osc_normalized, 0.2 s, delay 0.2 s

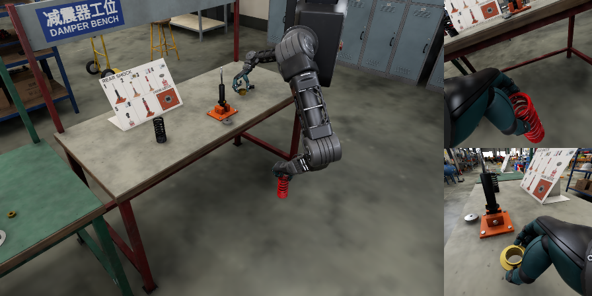R 442 -423 883, -32 47 -82, 82 57 0, 46, tips 15 12 124, 23 76 125, 6 70 125, -10 41 58. L 48 90 716, -4 -27 -96, -96 28 -4, 46, tips 15 -13 125, 23 -74 126, 6 -74 126, -10 -43 55. Base. Camera -116 1250 1748, 31 -74 -60, -93 -37 -3

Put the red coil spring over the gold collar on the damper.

[0.001, -0.001, 0.005, 0.000, 0.000, 0.000, 0.36, 0.000, 0.000, 0.000, 0.000, 0.000, 0.000, 0.000, 0.000, 0.000, 0.000, 0.000, 0.000, 0.000, 0.000, 0.000, 0.000, 0.000, 0.000, 0.36, 0.000, 0.000, 0.000, 0.000, 0.000, 0.000, 0.000, 0.000, 0.000, 0.000, 0.000, 0.000, 0.000, 0.000, 0.000]
